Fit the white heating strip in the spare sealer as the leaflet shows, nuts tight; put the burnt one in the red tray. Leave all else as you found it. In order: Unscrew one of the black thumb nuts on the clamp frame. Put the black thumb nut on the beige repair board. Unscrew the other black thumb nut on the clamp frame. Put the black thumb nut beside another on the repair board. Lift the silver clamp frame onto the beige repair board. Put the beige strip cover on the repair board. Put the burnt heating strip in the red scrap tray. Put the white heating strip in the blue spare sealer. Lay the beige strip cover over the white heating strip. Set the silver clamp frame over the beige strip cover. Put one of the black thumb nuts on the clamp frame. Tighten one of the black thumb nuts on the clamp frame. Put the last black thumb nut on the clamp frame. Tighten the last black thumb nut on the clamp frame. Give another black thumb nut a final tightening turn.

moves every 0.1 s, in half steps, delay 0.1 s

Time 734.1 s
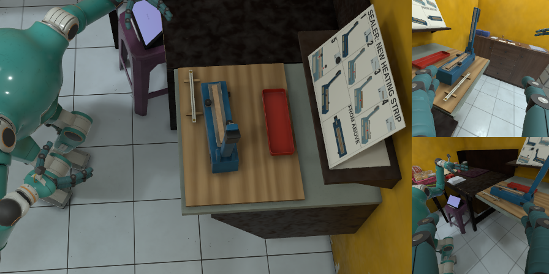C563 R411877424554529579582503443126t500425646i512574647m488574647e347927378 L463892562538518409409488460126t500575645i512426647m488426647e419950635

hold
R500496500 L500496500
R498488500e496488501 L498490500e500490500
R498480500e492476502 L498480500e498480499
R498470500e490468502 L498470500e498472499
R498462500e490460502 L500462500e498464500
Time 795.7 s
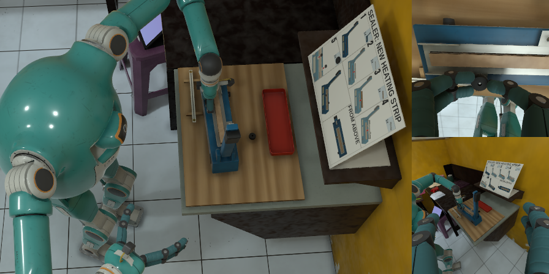C563 R479817355554529579582503443126t500425646i512574647m488574647e407862315 L515930503500600500521500402016t500518629i512484630m488484631e487855571

L503502497500388500500e502504500
L504502499500390500500
L504502499500390500500
L504502499500390500500
L502502500500388500500
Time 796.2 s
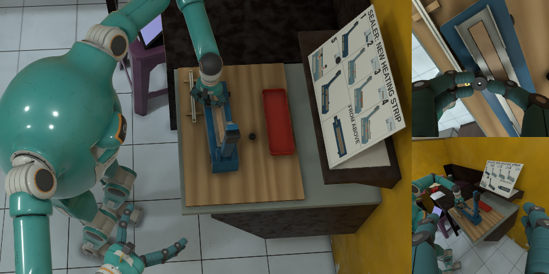C563 R479817354554529579582503443126t500425646i512574647m488574647e407862315 L515930504500600500595500469016t500517629i512484631m488484631e486856571

L502502500502388500500
L502502500502388500500
L502502501500390498500
L502502501500388498500
L502502501500388500500e498504500
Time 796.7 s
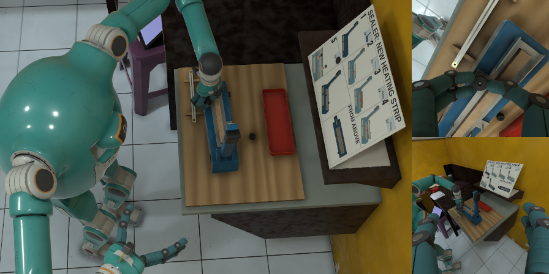C563 R479817354554529579582503443126t500425646i512574647m488574647e407862315 L514930504500600500574500567016t500518629i512484631m488484631e485859572

L502502500500390500500i500508496m500508496
L502502500502396500500
L502502501502436500500
L502502501500478500500
hold
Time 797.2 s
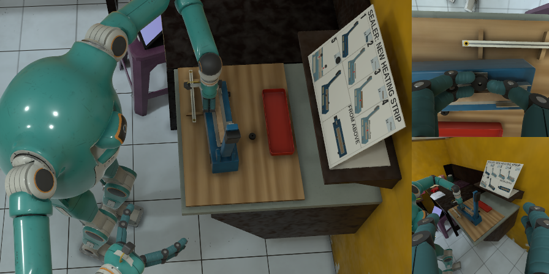C563 R479817354554529579582503443126t500425646i512574647m488574647e407862315 L514930504500600500493500600016t500518629i512485630m488484631e485861572

hold
L502502501500498500500t500497499i500504498m500504498
L502500501500496500500t500501500i500501500m500501500
L502498501500500500500t500502500i500498500m500498500
L502496501500512500500t500503500i500497500m500497500
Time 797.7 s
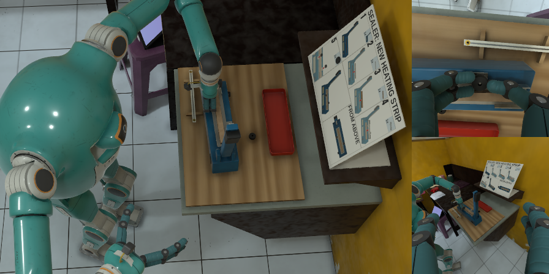C563 R479817354554529579582503443126t500425646i512574647m488574647e407862315 L514930504499600500489500599017t500518629i512485631m488484631e485860572

L502496500500548498500t500503500i500496500m500496500
L502498500500584498500t500502500
L500500500500602500500
L500500500500604500500
L501500498500604500500t500500501i500499500
